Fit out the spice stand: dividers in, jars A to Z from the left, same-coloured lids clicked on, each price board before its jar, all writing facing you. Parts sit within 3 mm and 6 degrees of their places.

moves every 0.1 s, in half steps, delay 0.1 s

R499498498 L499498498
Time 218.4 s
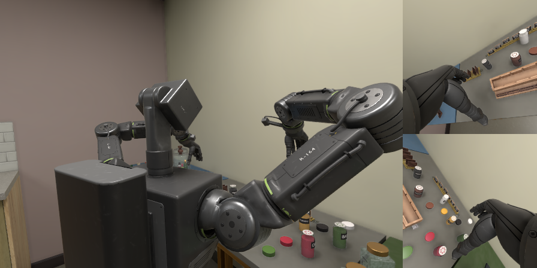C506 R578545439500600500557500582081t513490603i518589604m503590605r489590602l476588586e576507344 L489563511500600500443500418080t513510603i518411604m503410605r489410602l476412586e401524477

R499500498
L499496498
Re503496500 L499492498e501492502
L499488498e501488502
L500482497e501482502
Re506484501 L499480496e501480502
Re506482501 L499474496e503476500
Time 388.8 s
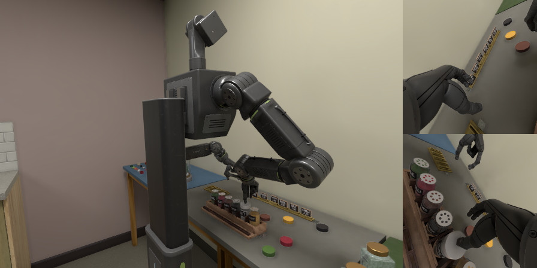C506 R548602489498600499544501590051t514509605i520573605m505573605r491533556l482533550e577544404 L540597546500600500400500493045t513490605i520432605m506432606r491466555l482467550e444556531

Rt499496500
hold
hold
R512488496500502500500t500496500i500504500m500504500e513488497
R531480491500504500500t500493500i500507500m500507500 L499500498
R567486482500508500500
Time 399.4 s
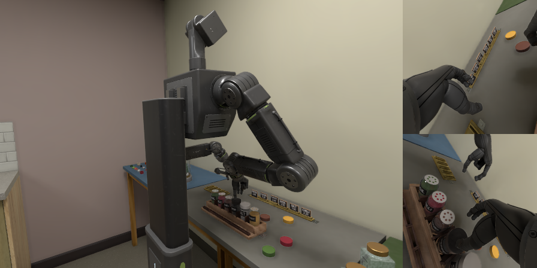C506 R539601499499600500544500590055t513505604i520573606m505573605r492534553l482533549e571551414 L540597546500600500400500493045t513490605i520432605m506432606r491466555l482467550e444556531

R501524502
R500526497t500502500r500500501
R500526497t500503500
R501524494t501504501
R501516494t502505501
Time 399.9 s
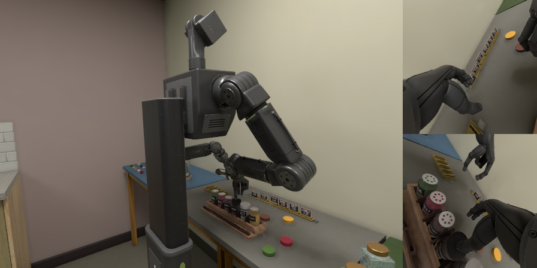C506 R539603500498600499544501590057t511503604i520573606m505573605r492534555l482533550e571551416 L540597546500600500400500493045t513490605i520432605m506432606r491466555l482467550e444556531

R501506494503500498500
R501496494t502505501
R500488497t502506501
R500486497
R499488498t500503500
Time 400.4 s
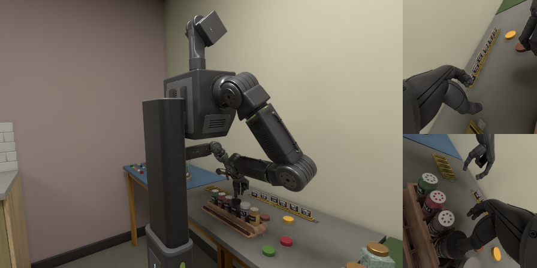C506 R540603500498600499544502590054t513506605i520573606m505573605r492534555l482533550e571551415 L540597546500600500400500493045t513490605i520432605m506432606r491466555l482467550e444556531

Rt499498500
hold
hold
hold
R499486498
R499474498
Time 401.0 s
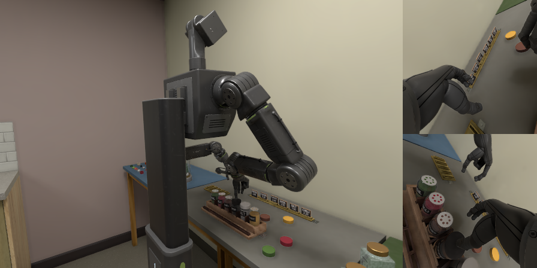C506 R540601500499600500544500590054t513507605i520573606m505573605r492534555l482533550e571551415 L540597546500600500400500493045t513490605i520432605m506432606r491466555l482467550e444556531

R499464498
R499464498e510494507
R498474497
hold
hold
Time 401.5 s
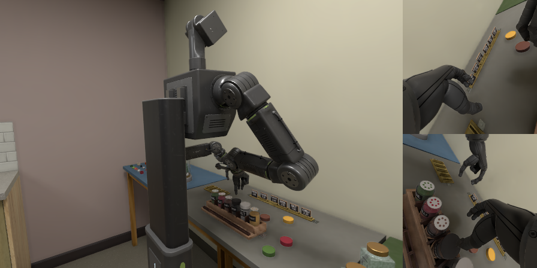C506 R540596500499600500544500590054t513507605i520573606m505573605r492534555l482533550e573550416 L540597546500600500400500493045t513490605i520432605m506432606r491466555l482467550e444556531

hold
R499498498
hold
B500501500
B496507500
B490518500
B482531500
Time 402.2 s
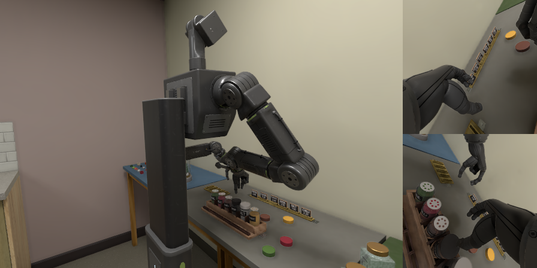C506 R539595500499600500544500590054t513507605i520573606m505573605r492534555l482533550e572550416 L540597547500600500400500493045t513490605i520432605m506432606r491466555l482467550e444556532

B476542500
B472549500
B470553500
B470554500
B472550500
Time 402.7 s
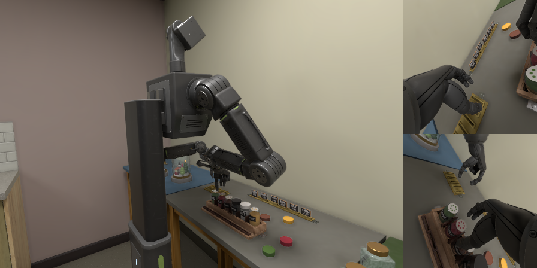C506 R515595512499600500544500590054t513507605i520573606m505573605r492534555l482533550e549550427 L516597558500600500400500493045t513490605i520432605m506432606r491466555l482467550e421556543

B476543500
B481533501
B488521500
hold
hold
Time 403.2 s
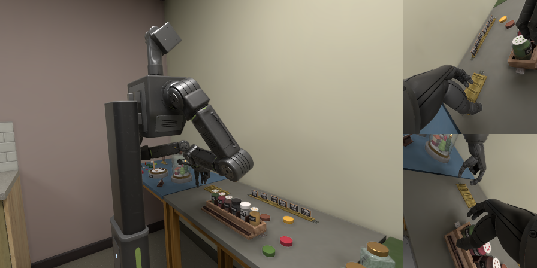C506 R494595522499600500544500590054t513507605i520573606m505573605r492534555l482533550e529550437 L495597569501600500400501493045t513490605i520432605m506432606r491466555l482467550e400556553

hold
hold
hold
hold
hold
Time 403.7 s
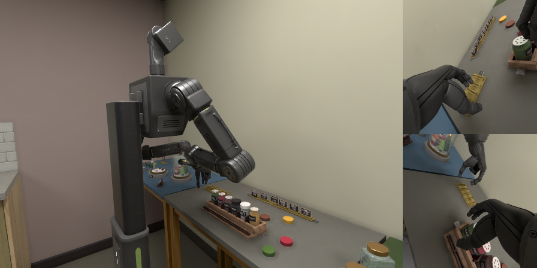C506 R496595522499600500544500590054t513507605i520573606m505573605r492534555l482533550e529550438 L497597568500600500400500493045t513490605i520432605m506432606r491466555l482467550e400556553

hold
hold
R509496483500496500500t500495500i500505500m501504501
R520494467500490500500t500492500i500507500m501506501
R537500439500480500500m500506500
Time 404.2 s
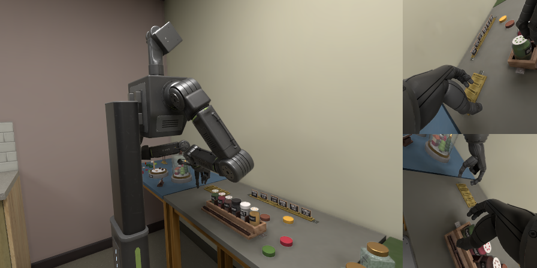C506 R495595522499600500543500590055t513506605i520574606m505574605r492534555l482533550e529550437 L496597568500600500400500493045t513490605i520432605m506432606r491466555l482467550e400556554

R556510415500472500500
R571520392500464500500e557402383
R582526380500460500500e553384379
R587528373500458500500e541376383
R587530370500456500500e528376392
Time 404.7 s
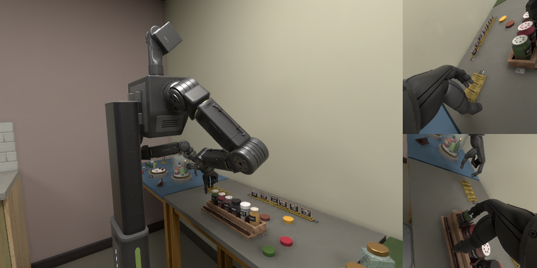C506 R506597506499600500526500597068t513499605i520579606m505580605r492534555l482533550e538536419 L496597568500600500400500493045t513490605i520432605m506432606r491466555l482467550e400556554

R586530369500456500500e518380408
R586530369500456500500
R585528371500458500500
R585528374500458500500
R581526382501462502500
